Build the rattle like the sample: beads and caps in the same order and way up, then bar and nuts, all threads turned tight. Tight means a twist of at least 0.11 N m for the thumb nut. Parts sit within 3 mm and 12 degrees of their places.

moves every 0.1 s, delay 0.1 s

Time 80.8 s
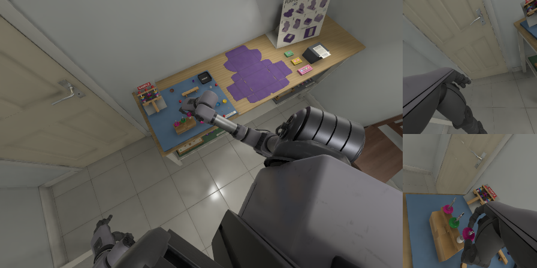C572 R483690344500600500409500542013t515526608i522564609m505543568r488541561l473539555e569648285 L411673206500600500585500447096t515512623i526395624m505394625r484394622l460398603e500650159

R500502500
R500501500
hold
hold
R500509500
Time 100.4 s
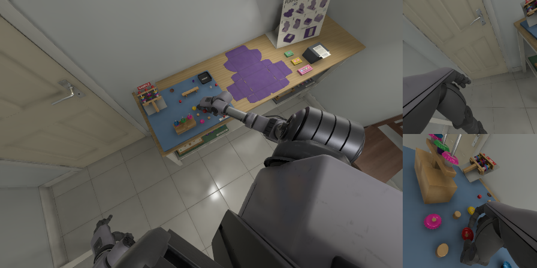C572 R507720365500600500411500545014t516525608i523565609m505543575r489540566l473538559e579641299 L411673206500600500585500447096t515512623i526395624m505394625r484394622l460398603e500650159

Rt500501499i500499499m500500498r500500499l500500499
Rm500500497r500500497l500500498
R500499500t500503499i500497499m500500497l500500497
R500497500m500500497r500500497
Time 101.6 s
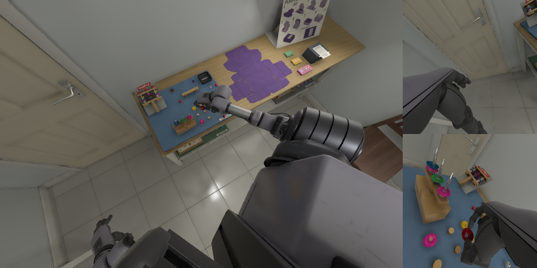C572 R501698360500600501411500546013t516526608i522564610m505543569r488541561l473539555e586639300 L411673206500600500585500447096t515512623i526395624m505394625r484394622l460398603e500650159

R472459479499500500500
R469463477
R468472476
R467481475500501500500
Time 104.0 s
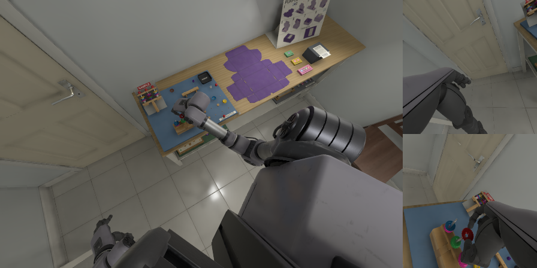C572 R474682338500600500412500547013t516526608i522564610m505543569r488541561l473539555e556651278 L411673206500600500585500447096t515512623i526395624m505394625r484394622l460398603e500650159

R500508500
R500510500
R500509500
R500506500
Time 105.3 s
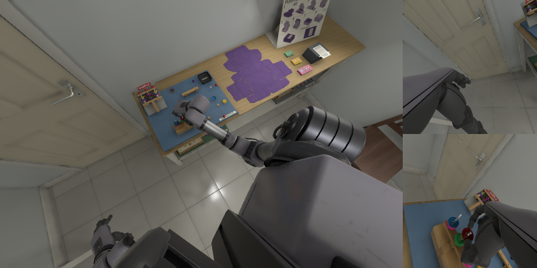C572 R474690338500600500412500547013t516526608i522564610m505543569r488541561l473539555e557651276 L411673206500600500585500447096t515512623i526395624m505394625r484394622l460398603e500650159

R500511500
R500506500
hold
hold
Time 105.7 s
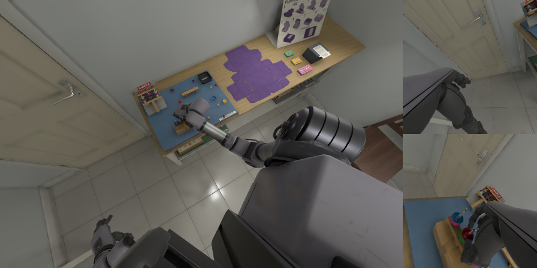C572 R474694338500600500412500547013t516526608i522564610m505543569r488541561l473539555e557651276 L411673206500600500585500447096t515512623i526395624m505394625r484394622l460398603e500650159

hold
Rt500501500i500498499
Rt500499500i500499500
Ri500501500
hold
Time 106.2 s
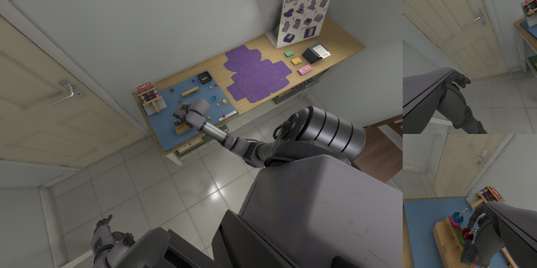C572 R474694338500600500412500547013t516525609i522564610m505543569r488541561l473539555e557651276 L411673206500600500585500447096t515512623i526395624m505394625r484394622l460398603e500650159

Rt500498500i500503500m500500501r500500501
Rt500495500i501506500m500500503r500499503l500499502
Rt500493500i501508500m500500504r500499504l500499503
Rt500496500l500499503
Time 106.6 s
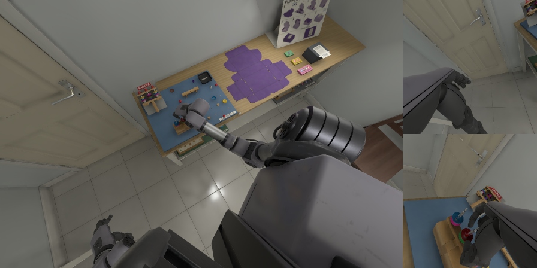C572 R474694338500600500412500547019t516522608i523569610m505543571r489540563l473538556e557651276 L411673206500600500585500447096t515512623i526395624m505394625r484394622l460398603e500650159

Rt500499500m500500502r500500502l500500502
hold
Rm500500501r500500501l500500501
R500499500r500500501
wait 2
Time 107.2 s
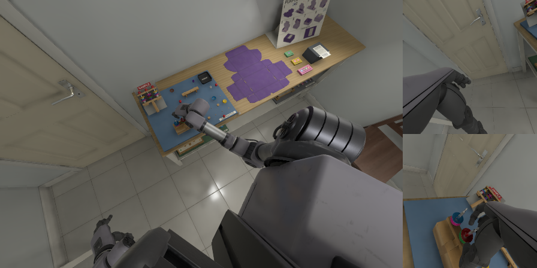C572 R474694338500600500412500547024t516519608i523573610m505543574r489540566l473538559e557651276 L411673206500600500585500447096t515512623i526395624m505394625r484394622l460398603e500650159

R500498500
R500496500
R500492501
R500487501
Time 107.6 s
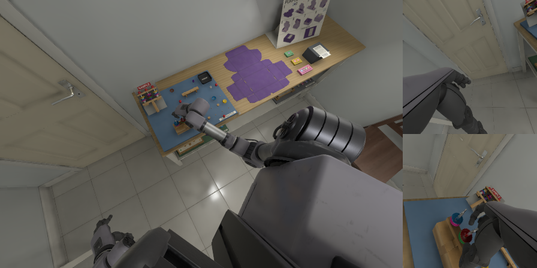C572 R474693338500600500412500547024t516519608i523573610m505543574r489540566l473538559e557651276 L411673206500600500585500447096t515512623i526395624m505394625r484394622l460398603e500650159

R505480504500502500500
R512471511500504500500
R522476522500509500500
R530490532500516500500
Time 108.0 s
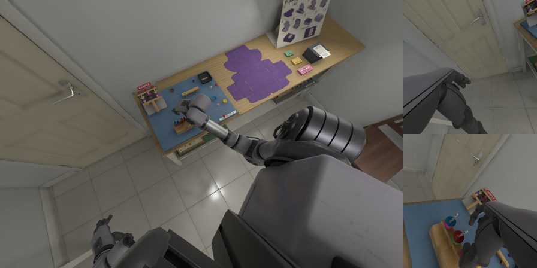C572 R477683342500600500414499551024t516519608i523573610m505543574r489540566l473538559e562650282 L411673206500600500585500447096t515512623i526395624m505394625r484394622l460398603e500650159

R537504537500521500500
R538514537500523500500
R536520536500522500500
R534523535500522500500
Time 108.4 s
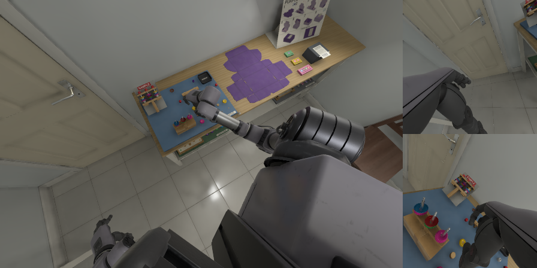C572 R491684355500600500430500572024t516519608i523573610m505543574r489540566l473538559e574646290 L411673206500600500585500447096t515512623i526395624m505394625r484394622l460398603e500650159

R535525535500522500500
R535526534500523499500
R535527534501523499500
R533527535501522500500
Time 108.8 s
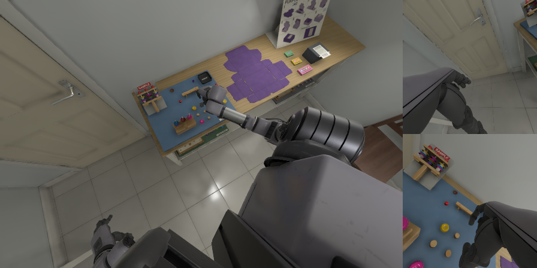C572 R506695369500600499457501590024t516519608i523573610m505543574r489540566l473538559e581642297 L411673206500600500585500447096t515512623i526395624m505394625r484394622l460398603e500650159

R532526533501521500500
R530523530501520500500
R524519523500515500500
R516513517500508500500
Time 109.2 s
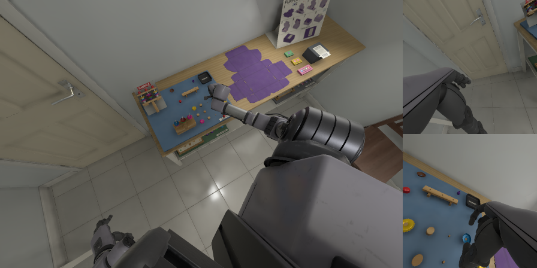C572 R520706384500600500488500599024t516519608i523573610m505543574r489540566l473538559e580640301 L411673206500600500585500447096t515512623i526395624m505394625r484394622l460398603e500650159

R510508511
R506505506
R503503503
R501501501
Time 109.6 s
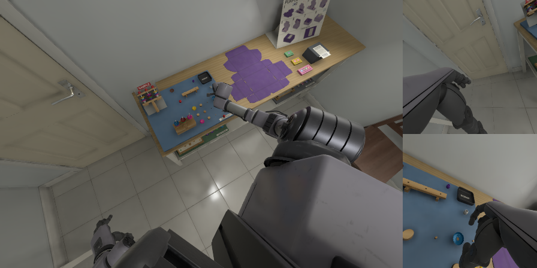C572 R526710389499600500495500600024t516519608i523573610m505543574r489540566l473538559e579640304 L411673206500600500585500447096t515512623i526395624m505394625r484394622l460398603e500650159

hold
hold
hold
hold
R498507499
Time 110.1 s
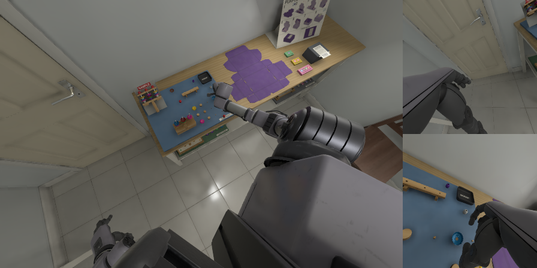C572 R526710389500600500495500600024t516519608i523573610m505543574r489540566l473538559e579639304 L411673206500600500585500447096t515512623i526395624m505394625r484394622l460398603e500650159

R496514499
R496517499
R498516500
R499514500
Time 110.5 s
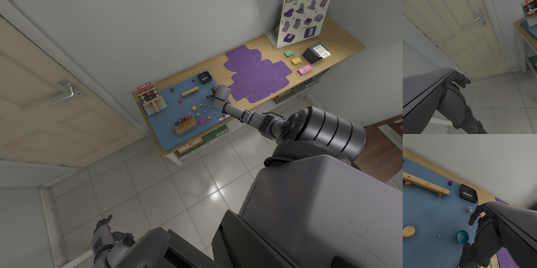C572 R525716389500600500495500600024t516519608i523573610m505543574r489540566l473538559e575641303 L411673206500600500585500447096t515512623i526395624m505394625r484394622l460398603e500650159

R500511500
R500507500
R500505500
R500502500
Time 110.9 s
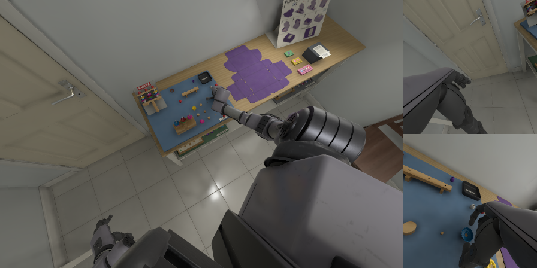C572 R525720389500600500495500600024t516519608i523573610m505543574r489540566l473538559e571642302 L411673206500600500585500447096t515512623i526395624m505394625r484394622l460398603e500650159

hold
hold
Rt500504500i500496499
Rt500506500i500494499
Rt500505500
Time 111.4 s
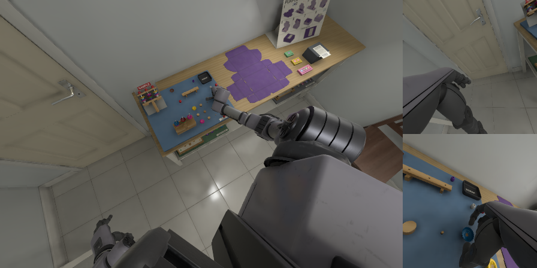C572 R525720389500600500495500600020t516522608i523570609m505543574r489540566l473538559e571642302 L411673206500600500585500447096t515512623i526395624m505394625r484394622l460398603e500650159

Ri500495500
Ri500496500
Rt500501500i500496500
Rt500502500i500495500
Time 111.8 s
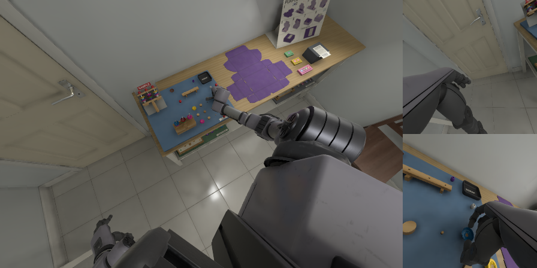C572 R525720389500600500495500600014t516525608i523565609m505543574r489540566l473538559e571642302 L411673206500600500585500447096t515512623i526395624m505394625r484394622l460398603e500650159

Rt500499500i500499500
Rt500501499i500499499m500500499r500500498l500500499
Rm500500497r500500497l500500498
R500499499t500503499i500498499l500500497
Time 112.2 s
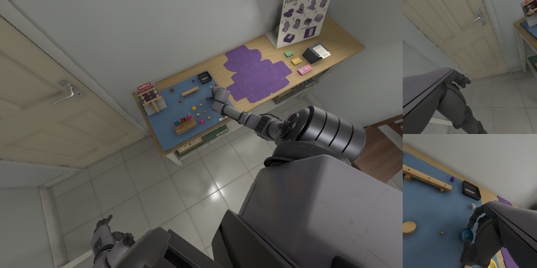C572 R525720389500600500495500600014t516525608i522564609m505543573r489540565l473538559e571642302 L411673206500600500585500447096t515512623i526395624m505394625r484394622l460398603e500650159

R500497500m500500497r500500497
R500493500m500500497r500501498l500501498
R500488500i500497499r500501498
R496482495500499499500
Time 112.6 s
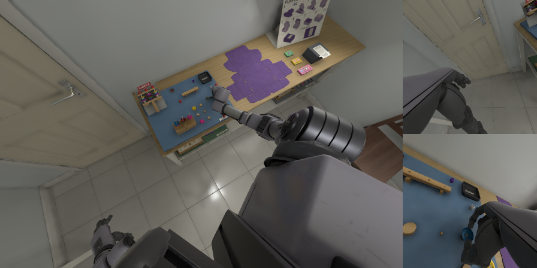C572 R525718389500600500495500600013t516526608i522564609m505543569r489541562l473538556e572642302 L411673206500600500585500447096t515512623i526395624m505394625r484394622l460398603e500650159

R488475488500496500500
R481471480500488500500
R475469474500479500500
R472470470500474500500
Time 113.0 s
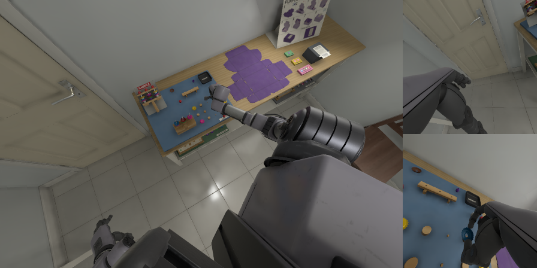C572 R517705381500600501478499597013t516526608i522564609m505543569r488541561l473539555e580641300 L411673206500600500585500447096t515512623i526395624m505394625r484394622l460398603e500650159

R470472467499472500500
R469474466499471500500
R468474466499471500500
R467475466499471500500
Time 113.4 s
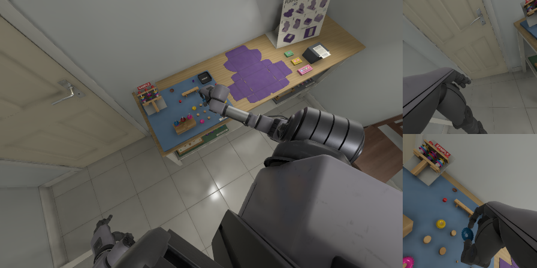C572 R506695369500600501445500583013t516526608i522564609m505543569r488541561l473539555e583640298 L411673206500600500585500447096t515512623i526395624m505394625r484394622l460398603e500650159

R467476466499471500500
R469477468499473501500
R472479470499475501500
R478484477500482500500
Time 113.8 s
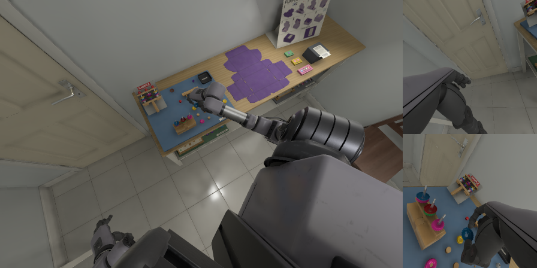C572 R491684354500600500414500551013t516526608i522564609m505543569r488541561l473539555e579642297 L411673206500600500585500447096t515512623i526395624m505394625r484394622l460398603e500650159

R484489483500489500500
R489494489
R494496494
R497498497499500500500
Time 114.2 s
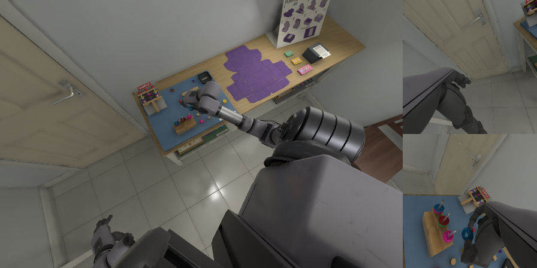C572 R486680349500600501410500543013t516526608i522564609m505543569r488541561l473539555e574645294 L411673206500600500585500447096t515512623i526395624m505394625r484394622l460398603e500650159

hold
R499500500
hold
hold
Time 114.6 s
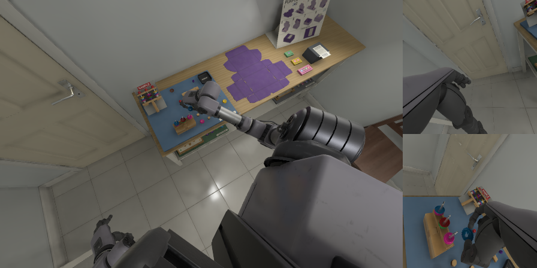C572 R485680348500600500410500543013t516526608i522564609m505543569r488541561l473539555e574645294 L411673206500600500585500447096t515512623i526395624m505394625r484394622l460398603e500650159

hold
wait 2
R498501495
R496502490
R495502489
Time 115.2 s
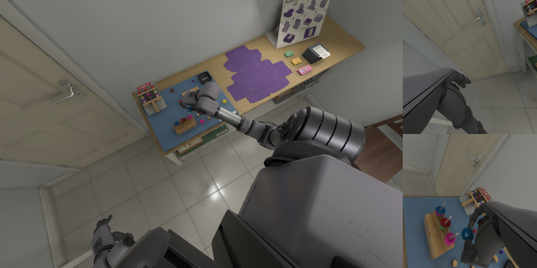C572 R485680347500600500410500543013t516526608i522564609m505543569r488541561l473539555e573645293 L411673206500600500585500447096t515512623i526395624m505394625r484394622l460398603e500650159

R496503492
R498504496
R499505498
R500506499
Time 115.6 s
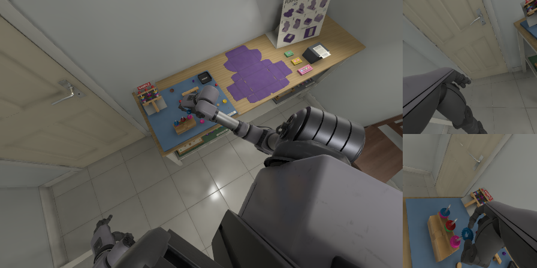C572 R483682344500600500410500543013t516526608i522564609m505543569r488541561l473539555e570647289 L411673206500600500585500447096t515512623i526395624m505394625r484394622l460398603e500650159

R500507500
R500508500
R500509500
R500508500
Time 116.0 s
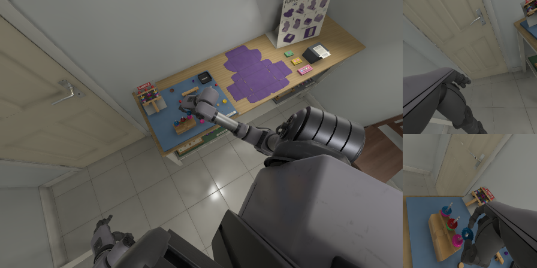C572 R483685344500600500410500543013t516526608i522564609m505543569r488541561l473539555e570648287 L411673206500600500585500447096t515512623i526395624m505394625r484394622l460398603e500650159

R500506500
R500504500
hold
R500501500
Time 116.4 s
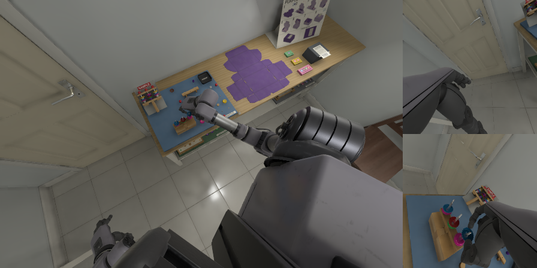C572 R483688344500600500410500543013t516526608i522564609m505543569r488541561l473539555e570648286 L411673206500600500585500447096t515512623i526395624m505394625r484394622l460398603e500650159

hold
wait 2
R500508500
R500516500
R500516499
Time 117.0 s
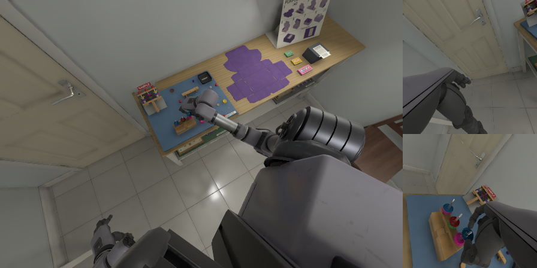C572 R483689344500600500410500543013t516526608i522564609m505543569r488541561l473539555e570648286 L411673206500600500585500447096t515512623i526395624m505394625r484394622l460398603e500650159

R500511500
hold
R500501500
R500500500
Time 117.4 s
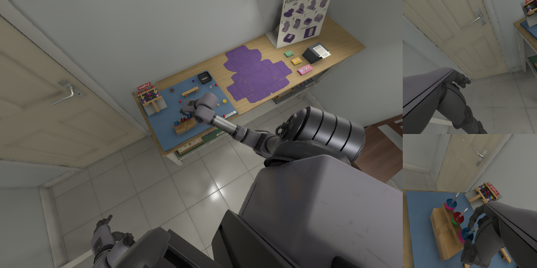C572 R483694344500600500410500543013t516526608i522564609m505543569r488541561l473539555e569648285 L411673206500600500585500447096t515512623i526395624m505394625r484394622l460398603e500650159

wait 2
Rt500501500i500499500
Rt500499500i500501500
hold
Rt500498500i500502500
Rt500496500i500505500m500500502r500499502l500499502
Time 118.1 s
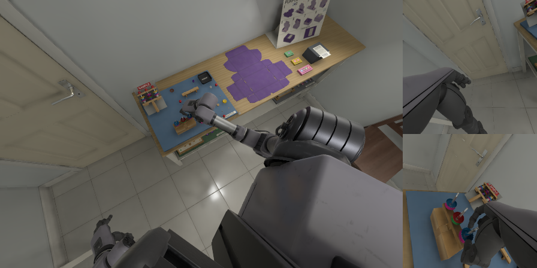C572 R483694344500600500410500543014t515525608i523565609m505543569r488541561l473539555e569648285 L411673206500600500585500447096t515512623i526395624m505394625r484394622l460398603e500650159

Rt500495500i501507500m500500504r500499504l500499503
Rt500497500m500500504
Rm500500503r500500503l500500502
Rm500500502
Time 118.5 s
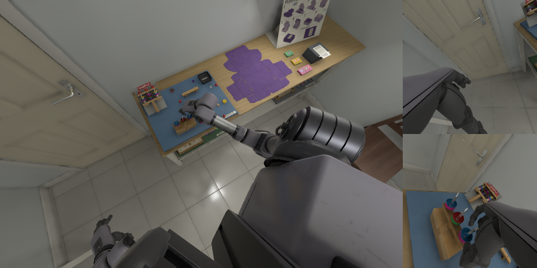C572 R483694344500600500410500543022t515520608i523572609m505543573r489540565l473538558e569648285 L411673206500600500585500447096t515512623i526395624m505394625r484394622l460398603e500650159

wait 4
R500499500
R500497500
R500494500
R500489500
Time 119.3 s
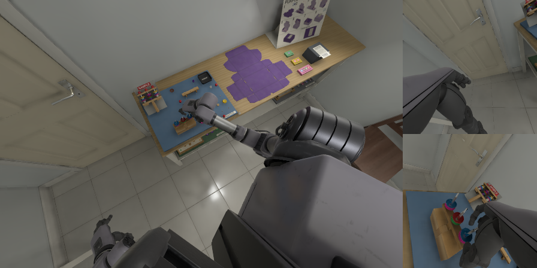C572 R483693344500600500410500543022t515520608i523572609m505543574r489540566l473538559e569648285 L411673206500600500585500447096t515512623i526395624m505394625r484394622l460398603e500650159

R500484500
R500475500
R500468500
R500471500
